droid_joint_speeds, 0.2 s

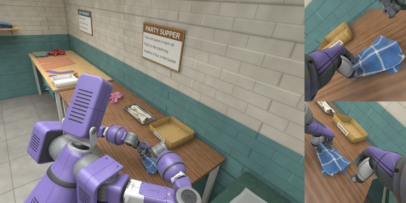R joints 117 70 -85 130 57 -69 59, 488 -212 102, 0 0 -100, 99 12 0, 38, tips 15 21 124, 21 73 125, 4 74 125, -12 74 121. L joints 97 20 -78 106 32 -85 68, 526 -46 21, 1 -1 -100, -98 21 -1, 17, tips 15 -31 125, 21 -64 126, 4 -63 126, -13 -61 122. Torso joints 342. Base. Camera -230 -598 937, 72 51 -46, 60 -79 7

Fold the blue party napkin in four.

[0.00, 0.00, 0.00, 0.00, 0.00, 0.00, 0.00, 0.61, 0.000, 0.000, 0.000, 0.000, 0.000, 0.000, 0.000, 0.000, 0.000, 0.000, 0.000, 0.000, 0.00, 0.00, 0.00, 0.00, 0.00, 0.00, 0.00, 0.94, 0.000, -0.017, -0.002, 0.000, 0.020, -0.001, -0.001, 0.016, 0.000, 0.000, 0.019, 0.000, 0.000, 0.000, 0.000, 0.00]
